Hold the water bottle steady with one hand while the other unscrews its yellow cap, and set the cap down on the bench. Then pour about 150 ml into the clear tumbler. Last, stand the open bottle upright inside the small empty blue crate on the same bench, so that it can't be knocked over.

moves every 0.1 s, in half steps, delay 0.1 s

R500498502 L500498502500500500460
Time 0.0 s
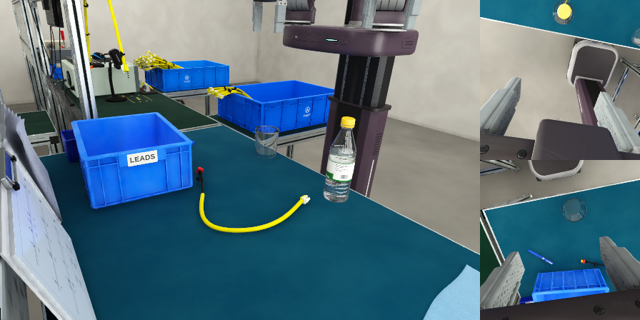C524 R521511516500600500556500417094e544409563 L584505449500600501444499583094e604402497

R502510490496496502500 L496502500500506500460
R505528472490488504500 L492508496500514500471
R507542446480480509500 L488514492500522500500
R508552420470474513500 L484518488500530500500
R510552406464470517500 L482520486498538500500
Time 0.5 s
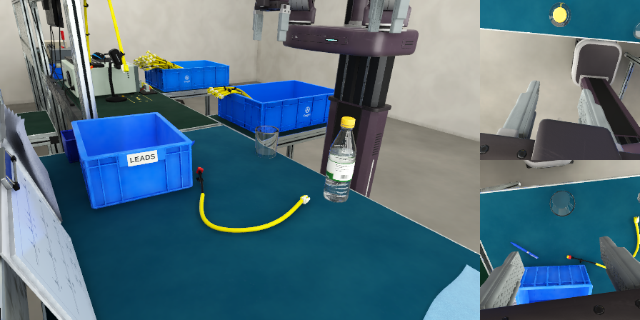C524 R522518506496599490565495424094e543412559 L582508447500600501455499589050e602403494

R511542400460472517500 L480522487498544500500
R514530406460474517500 L480520489500546500500
R516518420464474515500 L484516490500542500500
R518510427466476513500e510544494 L486514492498538500500e494502490
R520506435470478511500e517566522 L488512494498536502500e490506482
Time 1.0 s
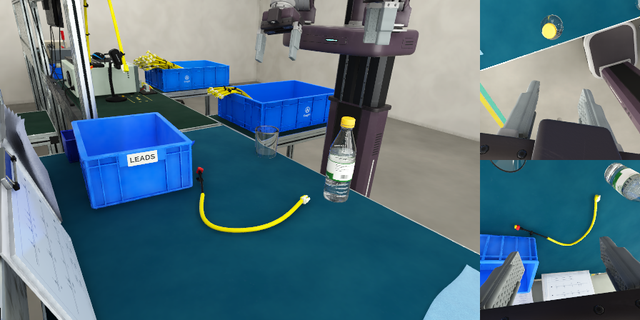C524 R525528481488589457583485447094e544421547 L577514443501600501494499600050e598406487

R524502441472478511500e513542520 L488512494500534500500e490508482
R529498445472478511500 L488512494498532500500
R525498443472480511500 L490510494498526500500
R523498451474482511500 L494506498500518500500
R519496471482486506500 L494504500500514500500
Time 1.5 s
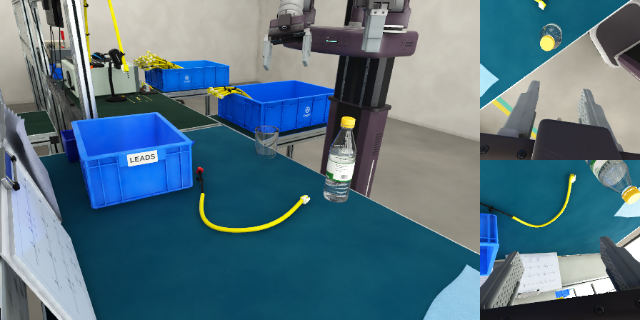C524 R530530466490578438592483465094e547435550 L574518441501600500523499597050e595408483

R519494479486488504500e511566538 L494504500498514502500e496500496
R518496482488490502500e509556528 L496504498498514502500e500498498
R517498480486490504500e506540512 L496504498500514500500
R517498480486490504500e502520496 L494504498500514500500e496502494
R519498475486488504500e502514488 L494506498500516500500
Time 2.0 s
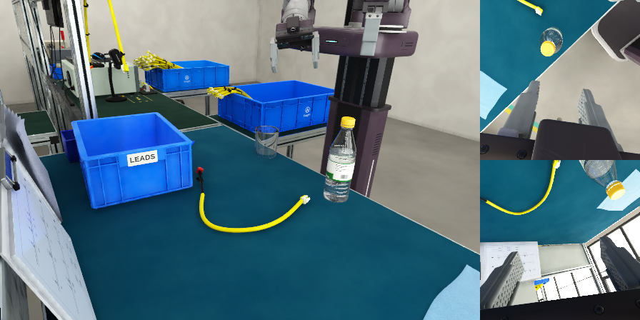C524 R535530460494569428596484477094e550448555 L572519440500600500537500593050e593409481

R525500473484486506500 L494506496500518500500
R529498473484486506500e504520488 L492506496500520500500
R529500475484486506500e502512482 L492508498498520500500
R535504473482482506500e503522480 L490510496498522500500e496502496
R559520466480472509500 L488512492500528500500
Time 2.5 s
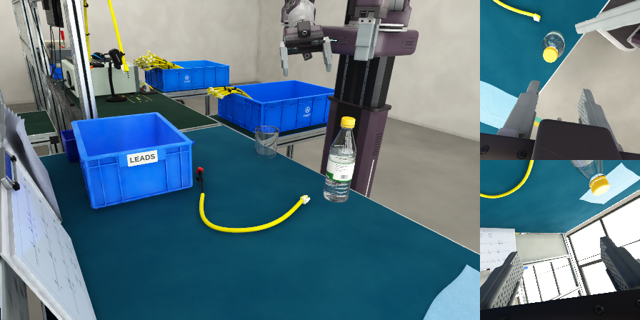C524 R543531451501559419599487492094e550452552 L570522438500600500553500585050e591410478

R577534464478464513500e509540454 L484514490500532500500
R575550474486466512500e511534448 L484516490500530500500
R564554486494472512500 L486514492500526500500
R548544495496480510500 L490510496500520500500
R530526499496488506500 L494504500498512500500
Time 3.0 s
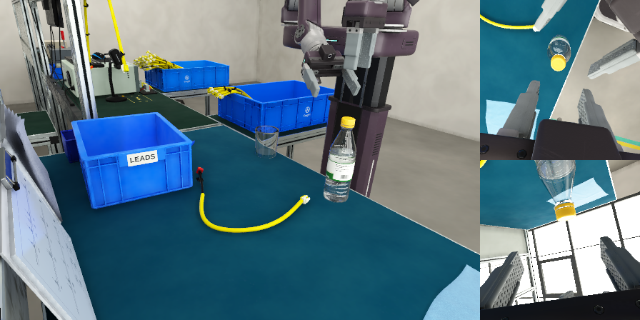C524 R560542443518550416598498520094e553463541 L566526434500600501574499567050e588414473

R516514504 L498502502
R506502504500496500500
L500498502500500502500
R500498504500500500500
hold
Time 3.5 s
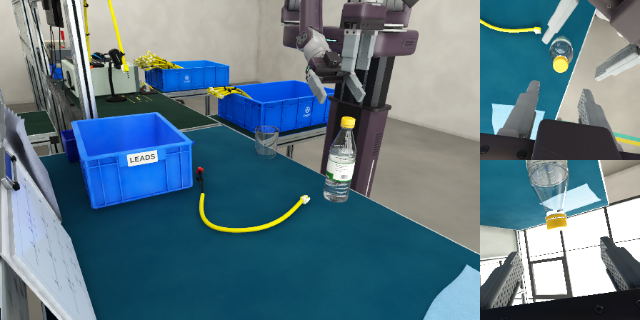C524 R563545443521550416597500525094e554467540 L565527434500600500577500564050e587415472

hold
hold
L500498504
R500498504 L500496506
R500496504
hold
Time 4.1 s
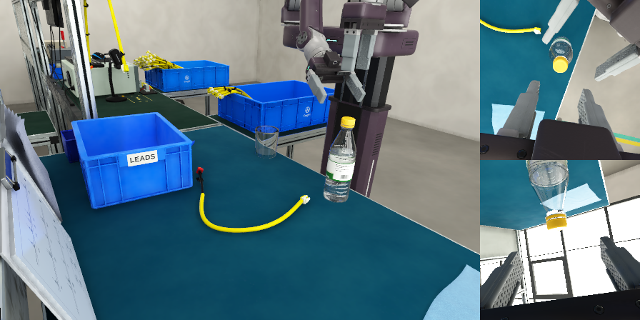C524 R563545443521550416597500525094e554467540 L565527435500600500577500564050e587415473

hold
hold
Re500492490 Le500500500
Re499480476 Le500500500
Re499474468 Le502500500
Re499474466 Le498502500
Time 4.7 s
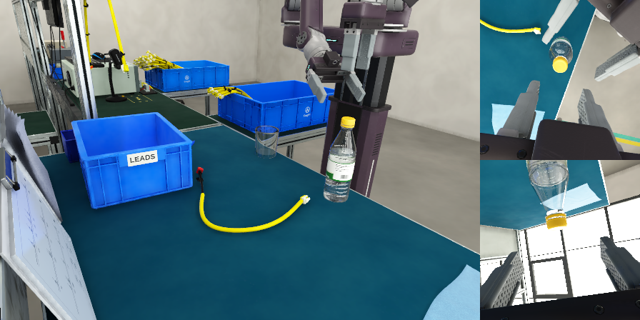C524 R563544443521550416597500525094e554464538 L565527435500600500577500564050e587415473

Re499476466 Le498502500
Re499478466 Le498502500
R500500504e499480466 Le500502500
Re499482468 Le500502500
Re499484470 Le500502500
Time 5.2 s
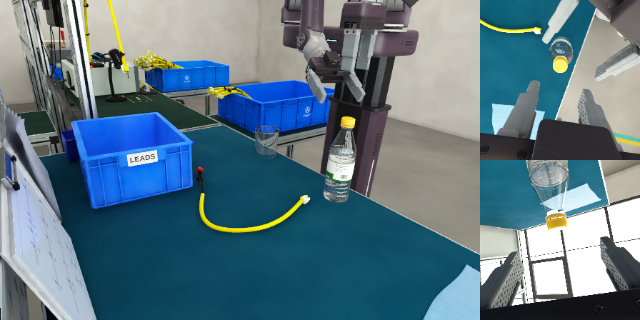C524 R563545443521550416597500525094e553457528 L565527435500600500577500564050e587415473

R502506500e499494470 L500502504500502500500e500502498
R504528492 L500518504500508500500e492510488
R505554480 L500536502500518500500e485518476
R507580470 L502552502500528500500e481530468
R509596468 L502562502498536500500e481536466
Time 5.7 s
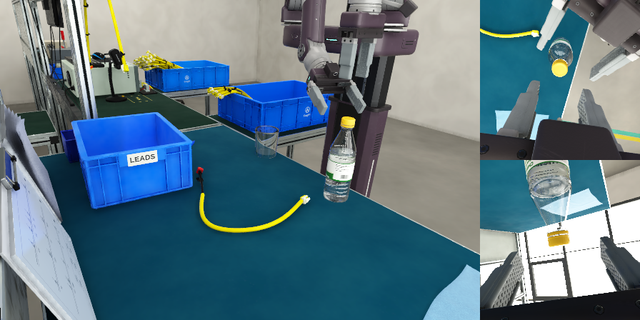C524 R564553439521550416597500525094e553461521 L565533435500600500583500556050e586417470

R509594470 L500558502498534500500e481536466
R507580476 L500548504500528500500
R506558484 L502536504500520500500
R504536492 L502522504498510500500
R504516498 L502510504498504500500
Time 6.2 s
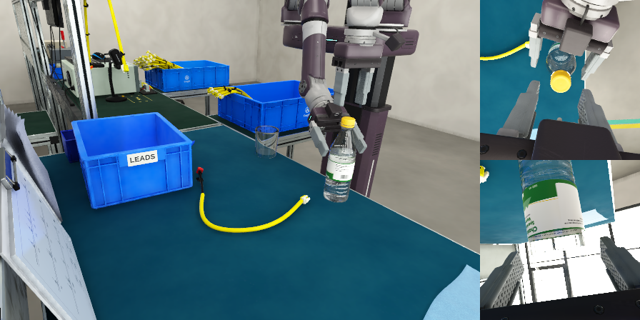C524 R566575431522550416597500525094e555487517 L565547434500600500594500533050e581426462

L500500504
hold
hold
R500498502500500500460 L502508502
R500498502500500500460 L504520500
R500498502500500500460 L504526500
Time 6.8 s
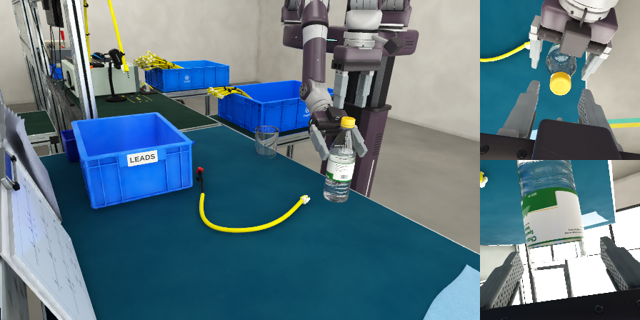C524 R566577431521550416597500525092e555490517 L566549435500600500595500532050e580428461

R500498502500500500482 L504526500
L502520500
L502514504
L502508504
hold
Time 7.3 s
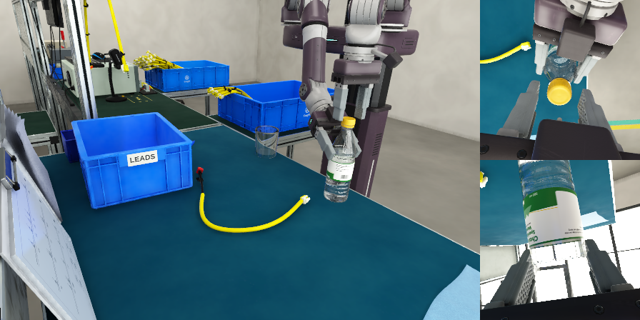C524 R566577431521550416597500525059e555490517 L566555434500600500595500532050e579433458

hold
hold
hold
hold
L502498502500500500460
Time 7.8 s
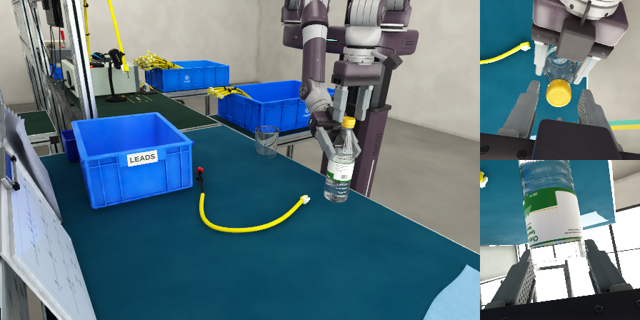C524 R566577431521550416597500525059e555490517 L566556434500600500595500532050e579433457

L502498500500500500460
L502498500500500500467
hold
hold
L502498502500488500500
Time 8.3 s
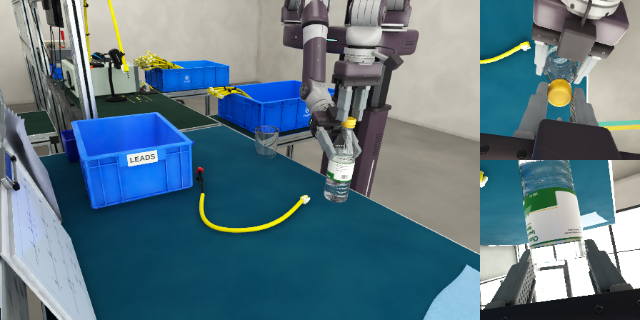C524 R566577431521550416597500525059e555490517 L567556434500600500595500532030e579433457

L502498502500474500500
L502498502500456500500
L500498502500438500500
L500498502500416500500
L502498502500398500500
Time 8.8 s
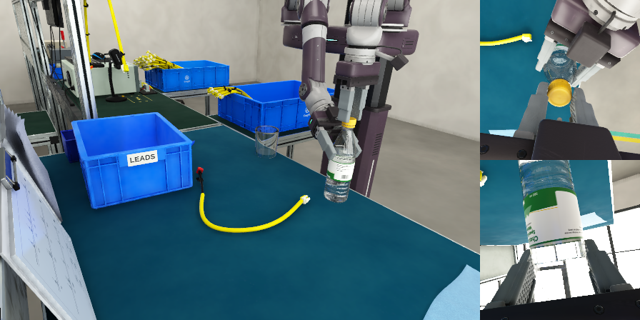C524 R566577431522550416597501526059e555490517 L567556434500600500581500559030e579433457

L502498502498394502500
L502498502498392502500
L500498502500392500500
R498498502 L500498502500394500500
L502496502498394500500
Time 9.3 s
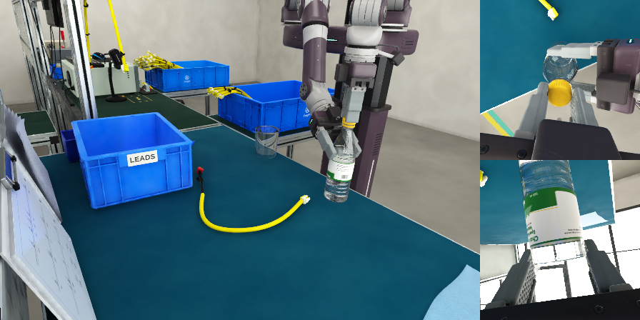C524 R566577431521550416597501525058e555490517 L567556434500600501494499600030e579433457

L502496502498394500500
L502496502498394500500
L502496502498392500500
L502496502498392500500
L502496502498394500500
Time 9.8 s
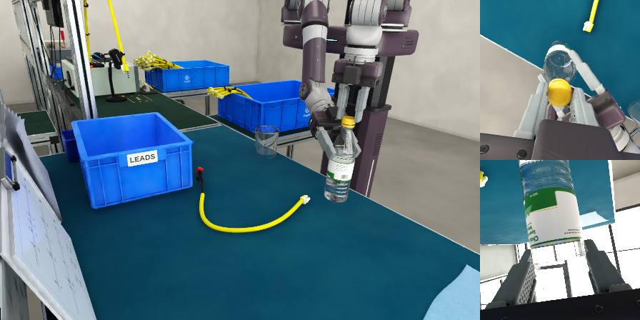C524 R566577431522550416597500525058e555490517 L566556434500600501412499547030e580433457

L502496504498394500500
L502496504500394500500
L502496504500394500500
L502496502500394500500
L502496504500394500500
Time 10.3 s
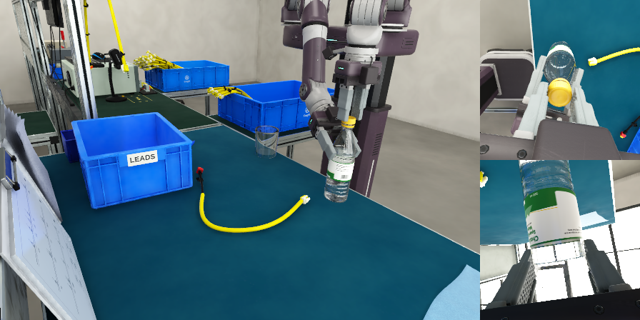C524 R566577431521550416597500525058e555490517 L567555434500600500413500450030e580433458

L502494504500394500500
L500494504500394500500
L500492504500396500500
L500492504500396502500
L502490504500396502500
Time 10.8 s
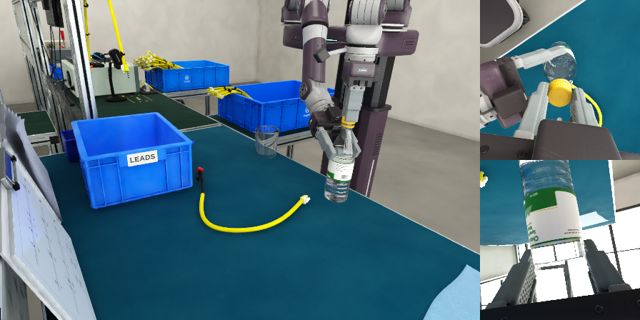C524 R566577431521550416597500525058e555490517 L567555434500600500497500400030e580433458

L502490502500408500500
L500492502500428500500
L500496502500460500500
L500498502
hold
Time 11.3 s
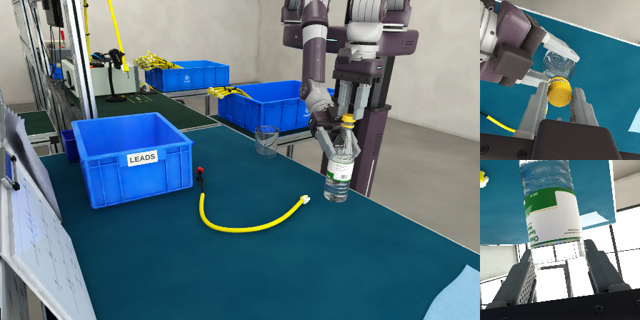C524 R566577431521550416597500525057e555490517 L567554434500600500565500424030e580432459

hold
L502472502
L508452494498504500500
L529460465500520500500
L548482435500540500500
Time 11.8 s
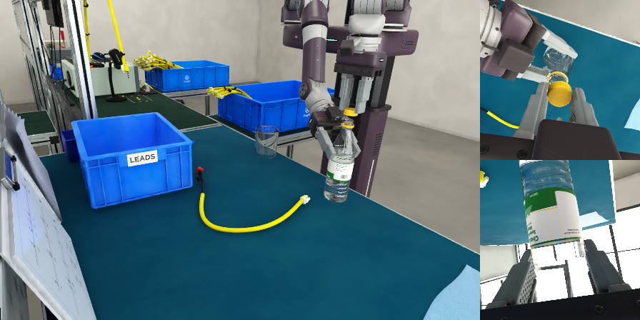C524 R566577431521550416597500525057e555490517 L567549433500600499565500424030e582428461

L558498418500558498500
L560508414498570498500
L558522416498580498500
L556536424498586498500
L548558435498588498500
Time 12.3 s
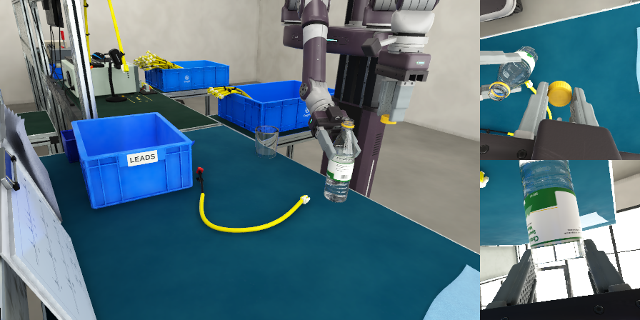C524 R566577431521550416597500525057e555490517 L582550411500600501513501401030e593435450

L539578447498590498500
L527592463496588500500
L517600478496586500500
L510604488498584498500
L506604494498576498500
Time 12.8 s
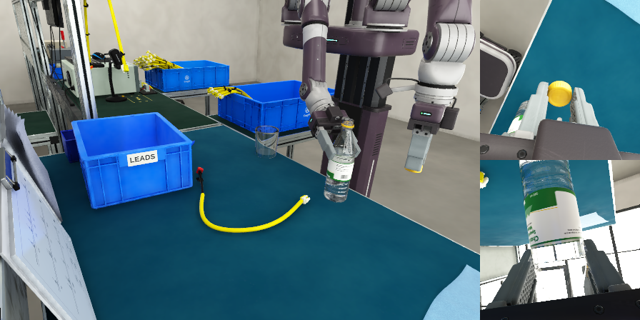C524 R566577431521551416597500525057e555490517 L591572397500600501434500424030e598457438

L502604500498562500500
L500598502498548500500
L500584504496528500500
L500568504
L500548504
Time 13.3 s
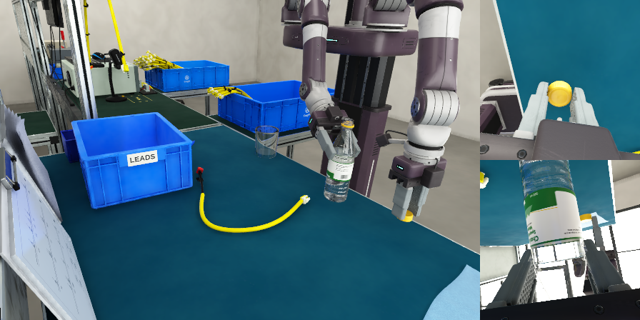C524 R566577431521551416597500525057e555489517 L592599396500600501406501467030e598483435

L500530502
L500514502
L500504504
hold
hold
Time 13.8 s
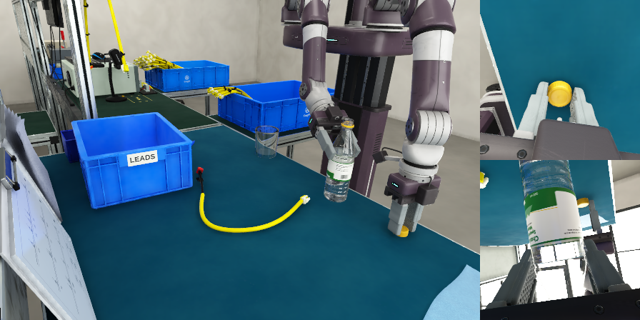C524 R566577431521551416597500525057e555490517 L592607396500600500405500467030e598491436

hold
L500502502
L500506502
R500498502500500500500 L500498502
hold
hold
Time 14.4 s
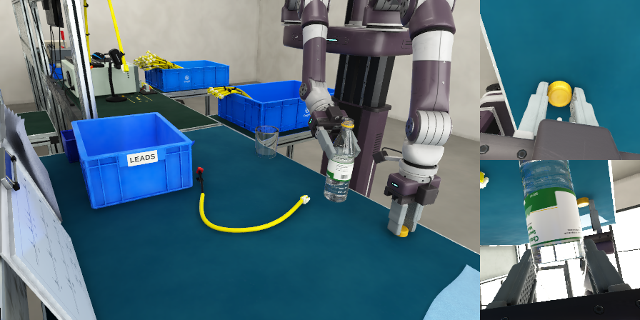C524 R566577431521550416597500525057e555490517 L592607396500600500405500467030e598492436

hold
hold
hold
R500498502500500500537 L500498502500500500540
L500498502500500500540
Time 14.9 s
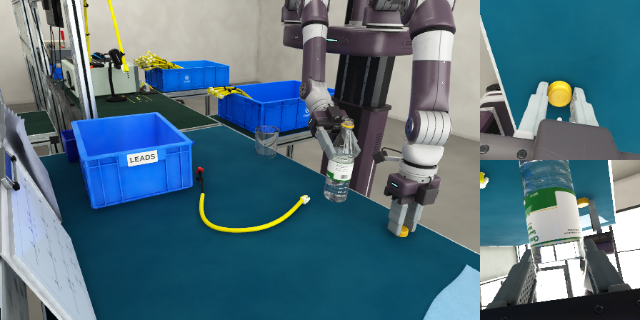C524 R566577431521551416597500525057e555490517 L592607396500600500405500467030e598492436

L500498502500500500540
L500496504500500500527
hold
hold
L500488502
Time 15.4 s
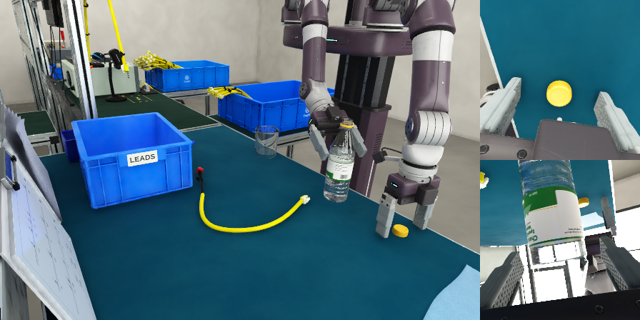C524 R566577431521551416597500525094e555490517 L591607396500600500405500467093e598492436

L500464502
R498492510 L506438492494502502500
R495476528 L521418469480504503500
R489458548 L535408445466506503500
R484440566e489424524 L540408427456506501500e518458504
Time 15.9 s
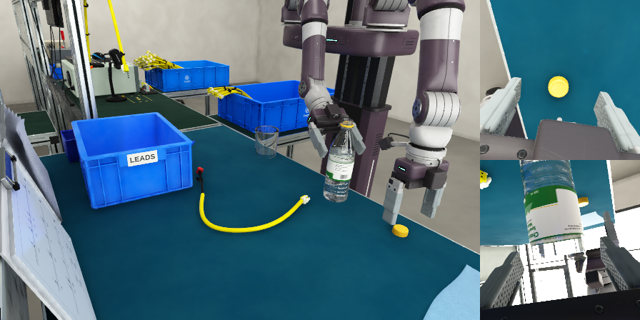C524 R565575433521551416597500525094e554486517 L593595393499600493405497469093e599479435

R480430577500502500500 L538414419454508499500
R476434573504506500500 L534424427456508497500
R476442565506508500500e493432554 L530434435458508497500
R464442567508512498500 L512440442460518499500
R448442579512516498500e486432580 L489446456466536499500
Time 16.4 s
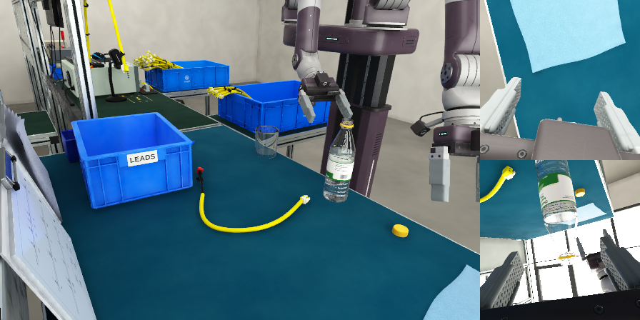C524 R560558452518553417598500521094e552464527 L603574372497588453403487480093e606465439

R436448588516520498500e485438596 L465454473472548501500e508492496
R426456590516522498500e482446592 L454460487474552503500
R420462588516524498500 L448464499476552505500
R416466588518526498500 L442470510478554505500
R416468588520526497500 L440476520480554507500
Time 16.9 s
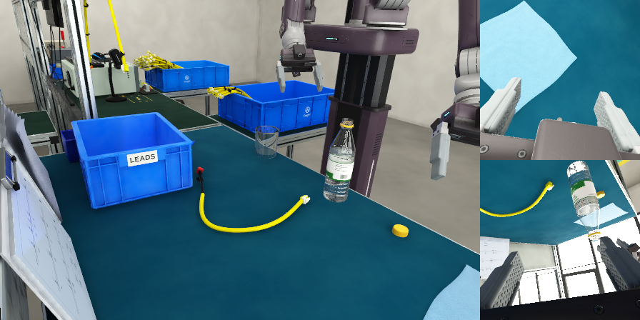C524 R542545476504563422600495501094e547446550 L594562365471573438405485526093e610460438

R414468588520528499500 L441476530482556506500
R414468590520528499500 L443478544484556506500
R416466592520528497500 L445478555486556508500
R416466592520528497500 L452482563488556510500
R414468590518526500500 L458486571490558510500
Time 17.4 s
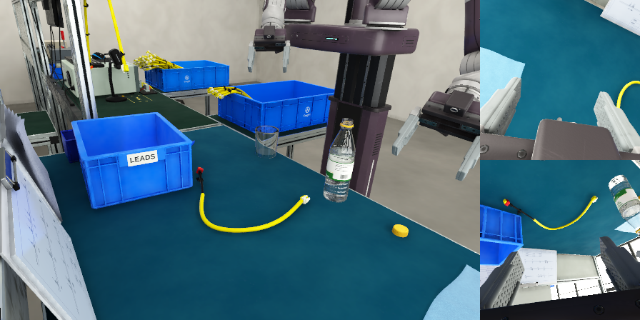C524 R519536501488576436597495476094e542431565 L577555374437560451432487572093e613460438

R414466590518524500500 L466490581490558510500
R416466592518524500500 L474492587490558508500
R422470584514522500500 L484498592492558506500
R432472574512516500500 L499506598494558504500
R446478561510512500500 L513514600494558502500
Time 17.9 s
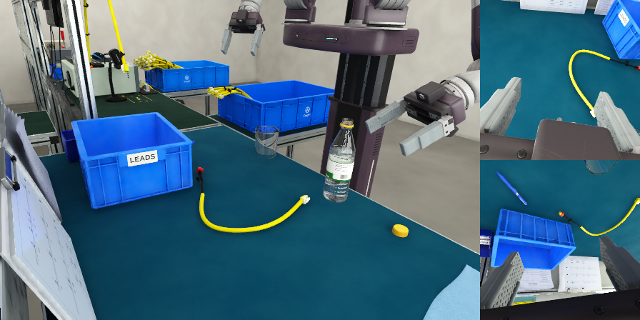C524 R498527525477584451589498455094e536418574 L569553396415551487480491598093e616462437

R461484545506510502500 L525518599494558502500
R477490527504506502500 L532520591494554500500
R490494512 L538520579494548500500
L536518563496538500500
L529516543496528500500
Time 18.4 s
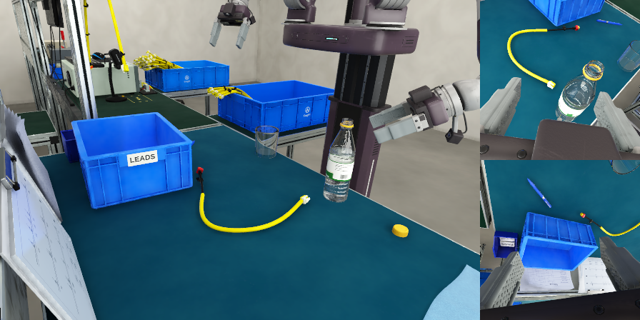C524 R489523534474587457586500449094e532413577 L576557421418550528530498595093e620467437

L519510528496518500500
L506504512498508500500
hold
L500500502
hold
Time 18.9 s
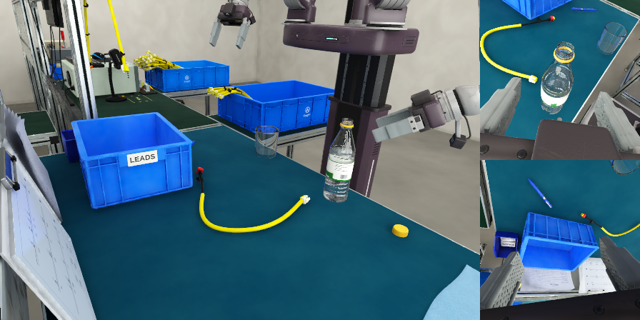C524 R489523534474587457586501449094e533413577 L580559427422550538544500590093e621469437

hold
hold
L500498500
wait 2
L498500504
L488512510
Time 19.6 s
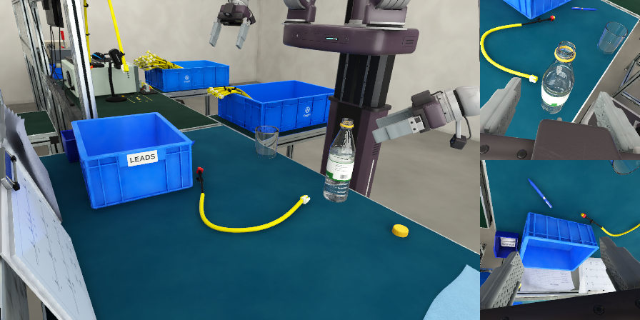C524 R489523534474587457586501449094e533413577 L580559427422550538544500590093e621469437

L474526517
L459540523
L449550529
L449550527
L457544525
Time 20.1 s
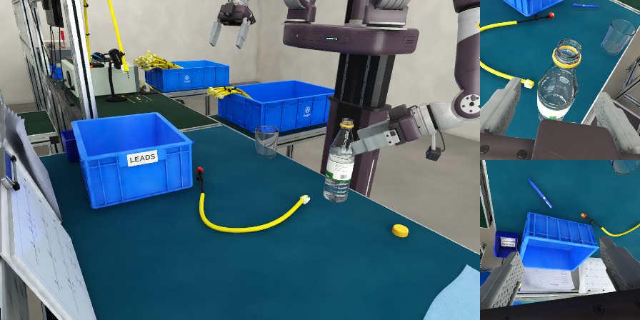C524 R489523534474587457586501449094e533413577 L570570432422550538544500590093e616475436

L469532521
L478522515
L488510508
hold
hold
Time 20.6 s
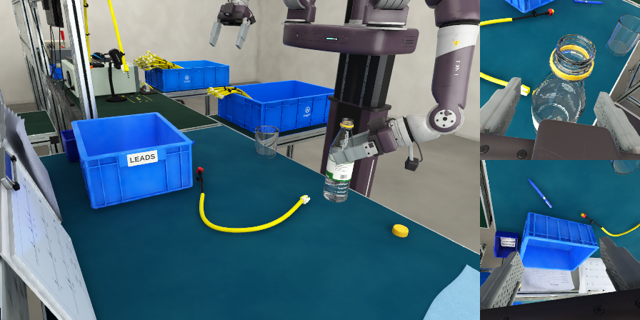C524 R489523534474587457586501449094e533413577 L563577436422550538544500590093e609482436

L502498504500500500460
L500498504500500500460
L500498502500500500472
hold
hold
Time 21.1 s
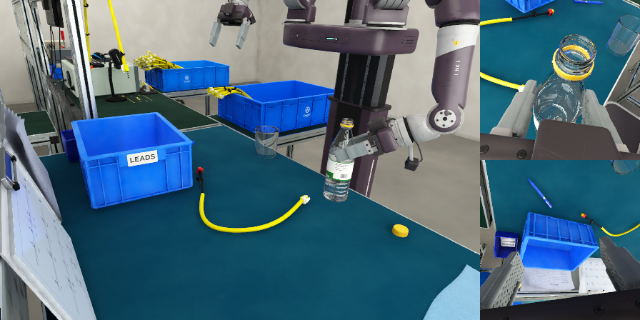C524 R489523534474587457586501449094e533413577 L563577436422550538544499590058e609482436

hold
L500486504
L500474504
L500466502
L502462504
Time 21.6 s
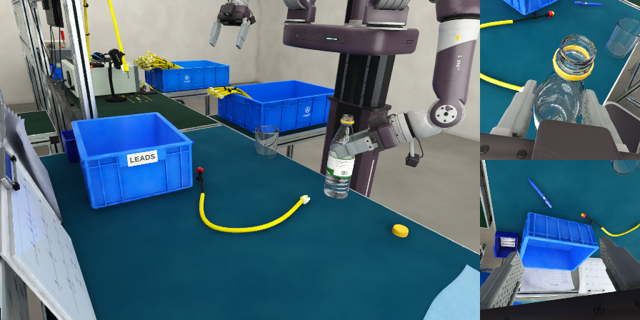C524 R489523534474587458586501449094e533413577 L563574436422550538543499590058e609480436

L502468502
L502476502
L500486502
L500492502
hold
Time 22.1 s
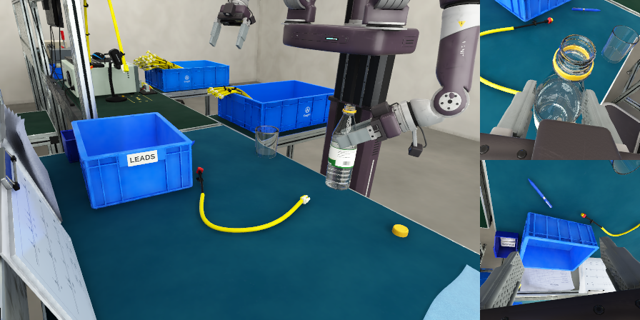C524 R489523534474587458586501449094e533413577 L563568436422550538544499590058e609473436

hold
hold
hold
L484496516494502504500
L465496533486506508500
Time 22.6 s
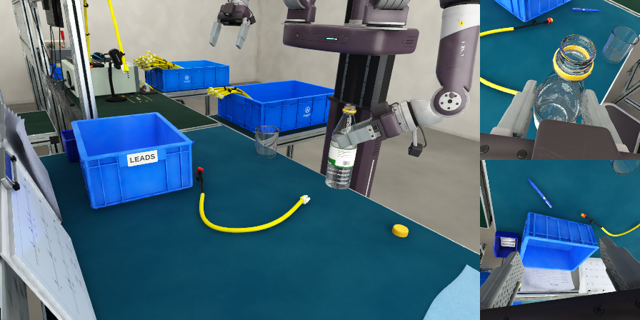C524 R489523534474587457586501449094e533413577 L563568436422550538544500590058e609473436

L451498547480508511500
L441498558476510513500
L438500560472512515500
L440502558472514515500
L441506556472514515500
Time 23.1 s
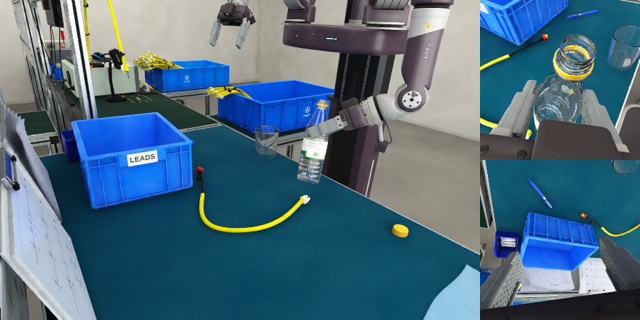C524 R489523534474587458586501449094e533413577 L548569449419549534550525583058e599472439

L443506556472512517500
L445506555474512519500
L445506553472512519500
L445506551472512519500
L445508553475512521500
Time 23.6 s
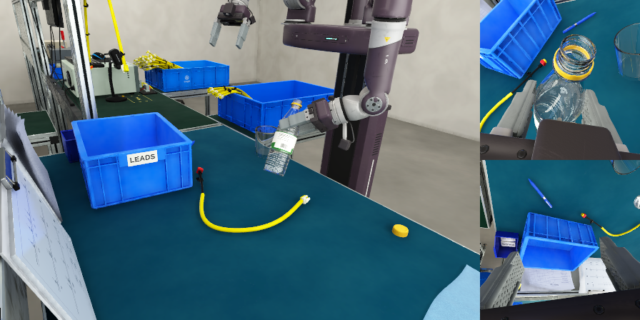C524 R489523534474587458586501449094e533413577 L532572463415544531552554566058e584476446

L445510555475512521500
L443510556475512521500
L441512558475512523500
L441514558475512523500
L443514556477512521500
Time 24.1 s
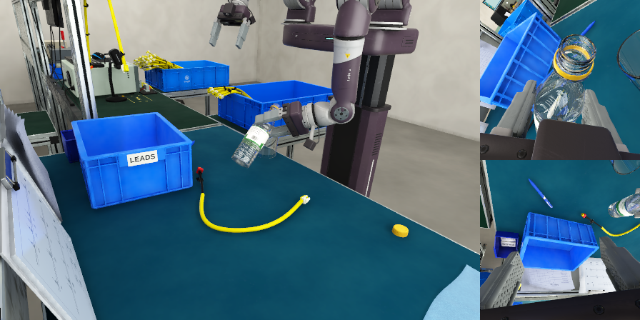C524 R489523534474587458586501449094e533413577 L516576478411534531545577545058e569486457

L447514553480510519500
L457514545484508516500
L469510535488506512500
L484504518492502508500
L496498506
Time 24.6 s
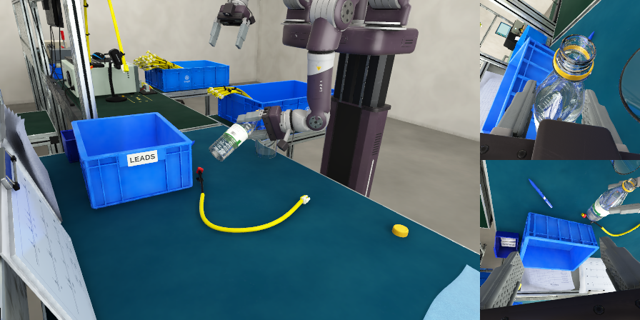C524 R489523535474587457586501449094e533413577 L504580490410526534537588530058e558496469

hold
hold
hold
hold
L500494500494500508500
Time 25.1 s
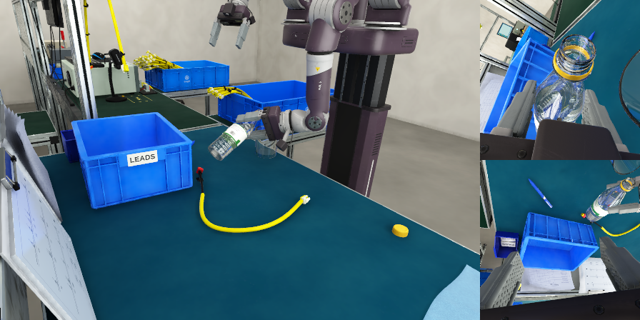C524 R489523534474587457586501449094e533413577 L504580490409526533536589529058e557496470

L498492498488500514500
L498490498484500516500
L500488498482500518500
L500490500484500516500
L500490500488500512500
